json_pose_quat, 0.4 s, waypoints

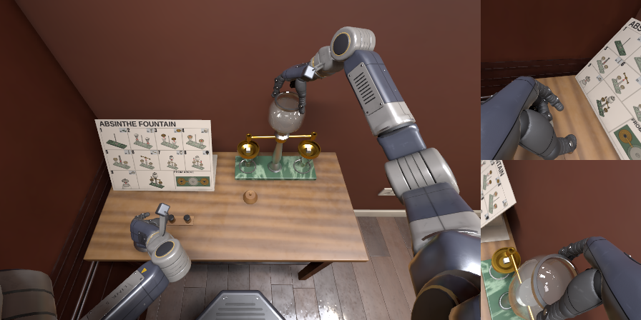R 658 -150 385, -1 1 -100, 74 67 0, 92, tips 18 -5 125, 25 102 126, 6 102 125, -10 43 56, -22 42 50. L 372 263 175, 71 0 -71, 0 -100 0, 26, tips 15 -18 124, 15 -75 126, 6 -44 74, -10 -40 66, -22 -39 60. Base. Head 0 54. Camera 106 0 834, 59 0 -81, 0 -100 0
{"right": {"position": [0.658, -0.150, 0.385], "rotation": [0.005, -0.406, -0.914, -0.001], "gripper": 0.092, "thumb": [0.018, -0.005, 0.125], "index": [0.025, 0.102, 0.126], "middle": [0.006, 0.102, 0.125], "ring": [-0.010, 0.043, 0.056], "little": [-0.022, 0.042, 0.050]}, "left": {"position": [0.372, 0.263, 0.175], "rotation": [0.002, 0.924, -0.001, 0.382], "gripper": 0.026, "thumb": [0.015, -0.018, 0.124], "index": [0.015, -0.075, 0.126], "middle": [0.006, -0.044, 0.074], "ring": [-0.010, -0.040, 0.066], "little": [-0.022, -0.039, 0.060]}, "base": [0.000, 0.000, 0.000], "head": [0.002, 0.941]}

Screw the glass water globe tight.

{"right": {"position": [0.660, -0.150, 0.386], "rotation": [0.005, -0.097, -0.995, -0.003], "gripper": 0.085, "thumb": [0.015, 0.000, 0.125], "index": [0.024, 0.100, 0.126], "middle": [0.006, 0.098, 0.125], "ring": [-0.010, 0.040, 0.066], "little": [-0.021, 0.039, 0.059]}, "left": {"position": [0.373, 0.263, 0.175], "rotation": [0.003, 0.925, -0.004, 0.380], "middle": [0.007, -0.044, 0.074], "little": [-0.021, -0.039, 0.059]}, "head": [0.005, 0.941]}
